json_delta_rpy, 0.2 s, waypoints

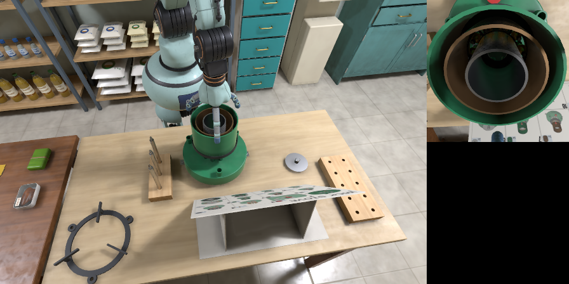R 351 -51 240, 0 0 -100, 83 55 0, 142, tips 0 -95 138, 81 46 140, -81 46 140. Base. Camera 778 -304 766, -52 30 -80, 51 86 -1

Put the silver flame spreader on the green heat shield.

{"arm": {"position": {"x": -0.8, "y": 0.7, "z": 16.0}, "rotation": {"roll": 0.0, "pitch": 0.1, "yaw": -0.1}, "thumb": {"thumb_x": 0.0, "thumb_y": 0.7, "thumb_z": 0.9}, "index": {"index_x": 1.0, "index_y": 1.0, "index_z": -1.0}, "middle": {"middle_x": -1.0, "middle_y": 1.0, "middle_z": -1.0}}}
